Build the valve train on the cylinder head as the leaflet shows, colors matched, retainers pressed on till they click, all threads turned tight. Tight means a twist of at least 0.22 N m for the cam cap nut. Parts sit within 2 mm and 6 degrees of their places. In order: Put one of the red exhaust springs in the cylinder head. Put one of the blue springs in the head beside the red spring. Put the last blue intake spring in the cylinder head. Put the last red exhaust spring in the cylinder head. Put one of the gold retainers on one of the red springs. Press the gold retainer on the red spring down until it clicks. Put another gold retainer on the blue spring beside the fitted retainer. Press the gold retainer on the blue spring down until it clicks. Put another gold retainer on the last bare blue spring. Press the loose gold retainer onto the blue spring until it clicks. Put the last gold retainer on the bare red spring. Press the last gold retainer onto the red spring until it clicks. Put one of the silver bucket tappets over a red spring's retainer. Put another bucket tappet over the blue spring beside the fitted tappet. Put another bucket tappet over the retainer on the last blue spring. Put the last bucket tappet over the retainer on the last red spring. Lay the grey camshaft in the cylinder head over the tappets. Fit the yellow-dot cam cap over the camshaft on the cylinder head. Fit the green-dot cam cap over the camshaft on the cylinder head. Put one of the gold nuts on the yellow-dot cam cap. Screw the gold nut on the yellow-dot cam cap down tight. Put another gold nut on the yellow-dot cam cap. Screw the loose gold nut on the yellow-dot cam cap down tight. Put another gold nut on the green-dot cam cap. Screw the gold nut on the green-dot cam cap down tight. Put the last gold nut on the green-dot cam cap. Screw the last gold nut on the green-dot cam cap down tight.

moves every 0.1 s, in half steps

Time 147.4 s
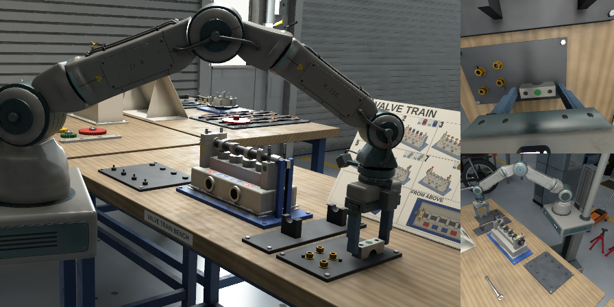C513 R568606510499600499579501561084e491506509

R500500500500500500460
R500500500500500500460
R500500500500500500460
R500498500500500500490
R500498500500500500490
R500500500500500500490
R501500502
hold
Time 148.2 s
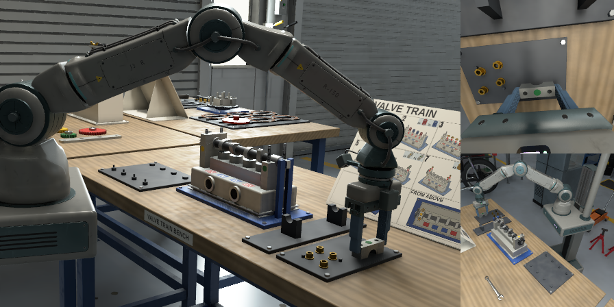C513 R568606510499600499579501561069e491506509

hold
hold
hold
R498480501
R494458506
R485438517
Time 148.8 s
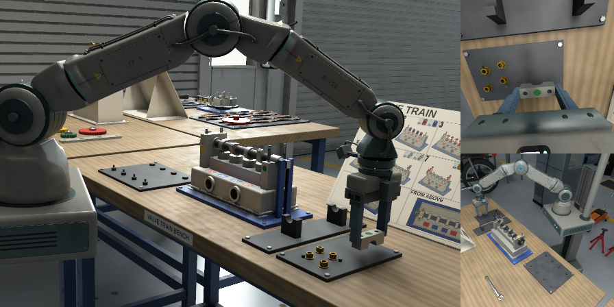C513 R568600511499600499579501561069e490503509

R476430532500498500500
R467426548
R458426560
R452428566
R449432569
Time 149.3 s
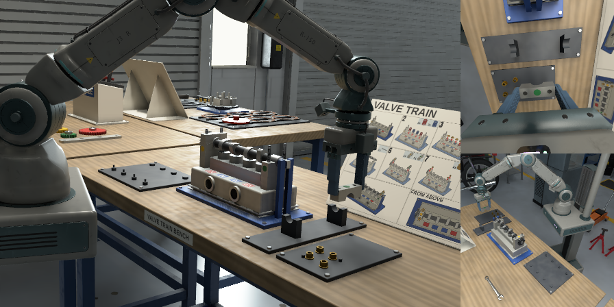C513 R557580526500600499579501561069e479486515

R447434570
R448436571
R448438571
R447440572
R446444575
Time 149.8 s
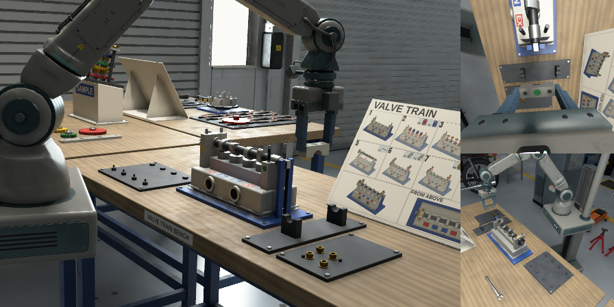C513 R545565544500600499579501561069e466473522

R444452576
R443464577
R446478575
R455502563
R467522548
